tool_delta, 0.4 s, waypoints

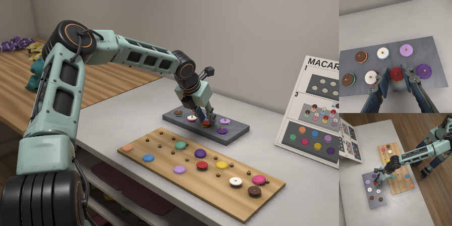R 111 568 1109, 32 84 44, 80 1 -59, 31. Camera 1421, -1 44 90, 100 3 0

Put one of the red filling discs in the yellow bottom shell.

R499500502500500500512
